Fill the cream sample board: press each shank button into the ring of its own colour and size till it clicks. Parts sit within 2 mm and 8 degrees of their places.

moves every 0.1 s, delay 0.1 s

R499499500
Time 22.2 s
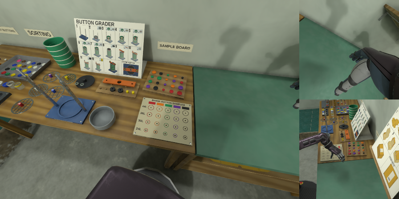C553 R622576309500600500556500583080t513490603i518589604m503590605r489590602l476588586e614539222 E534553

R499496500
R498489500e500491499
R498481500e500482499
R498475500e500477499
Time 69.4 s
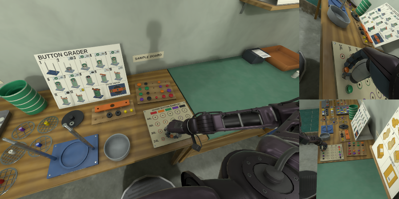C551 R529640304500600500409500542019t512523604i520555606m505556605r492535550l481534546e606560283 E480551

Ri499501499r500498503l501499503
R499497500
R499492500r500500502
R495490502l500500501
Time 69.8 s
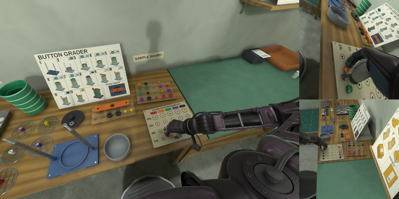C551 R529639304500600500409500542023t512521604i520557605m505557605r492533553l482533549e606560283 E480551

R489492506l500500501
R486498507r500501501
R489503506
R494508504
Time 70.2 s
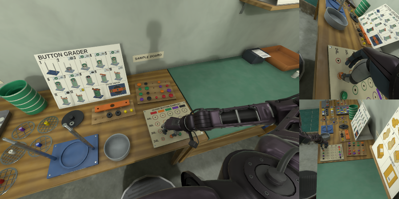C551 R525637306500600500409500542023t512521604i520557605m505557605r492534555l482533550e604561286 E480551

R498513503
R500515503
hold
R502508502t501503500
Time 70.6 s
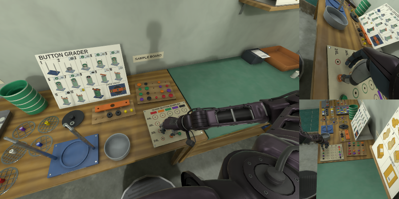C551 R525639308500600500409500541026t512519604i520557605m505557605r492534555l482533550e603562290 E480551

R501496501t501504501
R501490500
R499490499
Rt500499500
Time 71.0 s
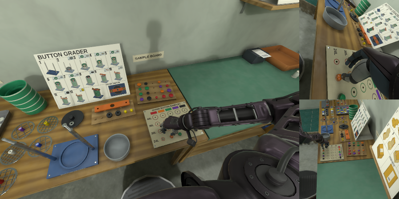C551 R525636306500600500409500542022t513523605i520557605m505557605r492534555l482533550e604560286 E480551

Rt500499500
hold
R499499501
R497497510500503500500
R494494522500508500500
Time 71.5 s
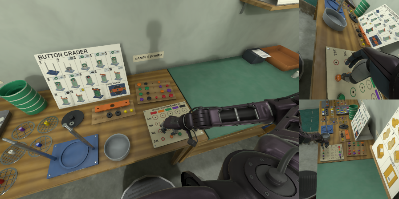C551 R525636306500600500409500542023t513522605i520557605m505557605r492534555l482533550e604560286 E480551

R491494536500513500500
R490495546500516499500e486500521
R489497552501517499500e481501525
R489498552501518500500e480502524
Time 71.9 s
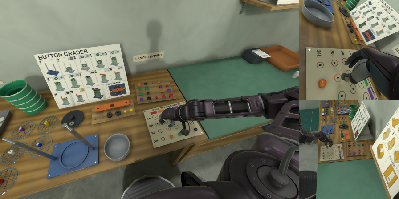C551 R522634319500600500416500555023t513522605i520557605m505557605r492534555l482533550e601561292 E480551

R489499551501518500500
R489499552500518500500
R489500551500518500500
R488500552501518500500
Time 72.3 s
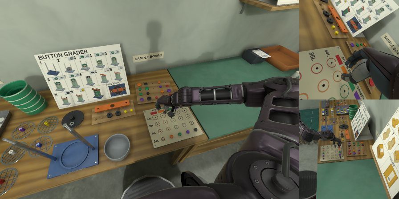C551 R519634339500600500432500573023t513522605i520557605m505557605r492534555l482533550e592562301 E480551

R488502551501518500500
R489504549501517500500e469505522
R492507537501513500500
R495508522501508499500
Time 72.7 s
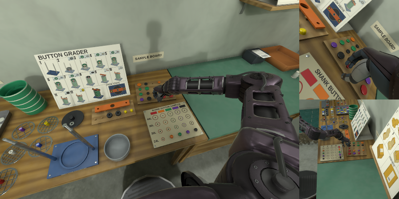C551 R514634361500600500453500588023t513522605i520558605m505557605r492534555l482533550e579565311 E480551

R498506509501504499500
hold
hold
R500499499500500500500
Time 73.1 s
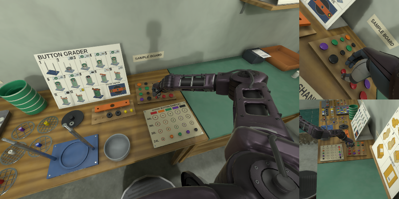C551 R513636366500600500458500591023t513522605i520558605m505557605r492534555l482533550e577566312 E480551

hold
hold
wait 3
R500499498
hold
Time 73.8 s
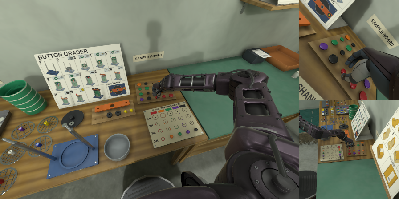C551 R513636366500600500458500591023t513522605i520558605m505557605r492534555l482533550e577566312 E480551

hold
hold
R499507499t500505500i500497500m500495500
R500513499
R500512499t500505500i500497500
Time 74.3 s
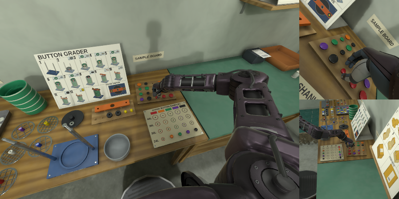C551 R514637365500600500458500591022t513522605i520557605m505557605r492534555l482533550e577566312 E480551

Rt500505500i500496500m500495500
Rt500505500m500495500
Rt500506499i500496500
Rt500507499i500496500m500495500
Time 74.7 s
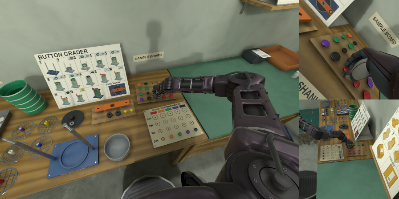C551 R514640366500600500458500591011t513527605i520552605m505550605r492534555l482533550e576568312 E480551

Rt500502499i500496500m500500499
Rt500505499i500500499m500498499
R499498499t501510497i500498499m500497498r500500498l500500498
R499493499
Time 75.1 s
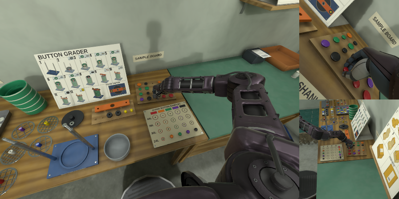C551 R514640366500600500458500591009t513528605i520551605m505549605r492534555l482533550e576568312 E480551

R500487496500497500500r500500497l501500498
R500484489500491500500t500507498i499496499m500496498l501500498
R502484475500485500500t500505499i499497499m500497499r500500498
R503488457500481500500r500500498l500500498
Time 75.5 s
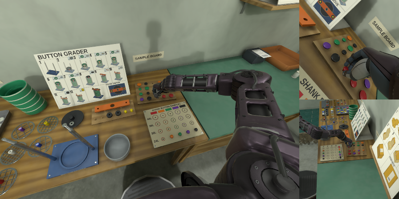C551 R514635363500600500451500587008t513530605i520552605m505549605r492534552l483533547e578565311 E480551

R505492445500480500500r500501498
R505497439500479500500t500507498l500501499e528491479
R504499438500479500500t501508497i499497499m500496498r500501499l500501499
R504500439499480500500i499496499r500501499l500501499
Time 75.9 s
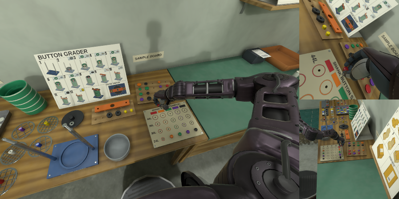C551 R516633342500600501430500571008t513529605i520552605m505549605r492534550l482534546e589563304 E480551

R504501439499479500500r500501498l500501499
R504501440499479500500
R504503440499479500500t500507498l500500499
R504507439499479500500
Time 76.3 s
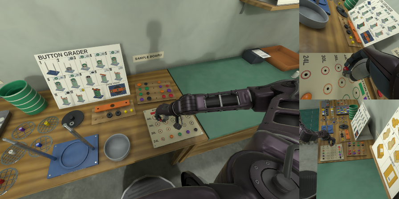C551 R517633317500600501411500546008t513530604i520552605m505549605r492535548l482535544e598561295 E480551

R504510448499481500500
R502511465500484500500
R500509482500489500500
Rt500505499i500497499m500498500
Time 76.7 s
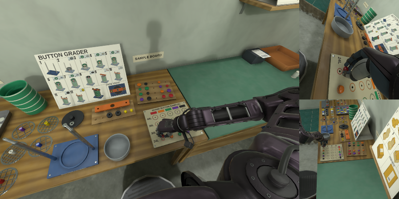C551 R519636302500600501404500527008t513529604i520552605m505548605r492535548l482534544e601562291 E480551

R499502498499498500500r500500501l500500501
Rm500498499
R499500500
hold
